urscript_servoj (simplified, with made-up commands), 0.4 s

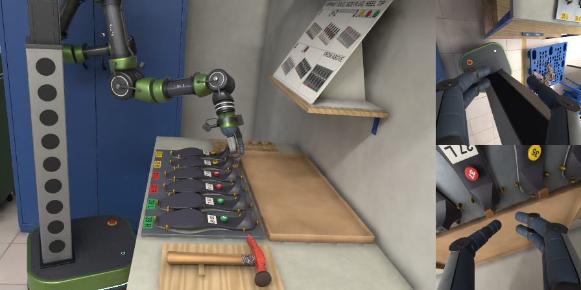R joints 45 6 100 -25 -81 -97, 423 -583 890, 39 -3 -92, 50 85 18, 22, tips 0 -20 145, 12 19 146, -12 19 146. L joints -15 -35 138 65 -99 90, 196 26 962, -3 -42 -91, -43 -81 39, 58, tips 0 39 146, 12 -37 147, -12 -37 147. Torso joints 684. Base. Camera -158 -1576 1321, 43 84 -33, 90 -42 9
right: servoj([0.7916, 0.0980, 1.7384, -0.4345, -1.4131, -1.6934])
right: rq_move(211)
right: set_thumb([0.000, -0.020, 0.145])
right: set_index([0.012, 0.019, 0.146])
right: set_middle([-0.012, 0.019, 0.146])
left: servoj([-0.2681, -0.6111, 2.4059, 1.1353, -1.7291, 1.5661])
left: rq_move(137)
left: set_thumb([0.000, 0.039, 0.146])
left: set_index([0.012, -0.037, 0.147])
left: set_middle([-0.012, -0.037, 0.147])
set_torso([0.684])
set_base([0.000, 0.000, 0.0000])

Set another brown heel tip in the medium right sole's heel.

right: servoj([0.4936, 0.1356, 1.6993, -0.5649, -1.6171, -1.4037])
right: rq_move(212)
right: set_thumb([0.000, -0.019, 0.145])
right: set_index([0.012, 0.018, 0.146])
left: set_index([0.012, -0.038, 0.147])
set_base([0.000, 0.000, 0.0001])
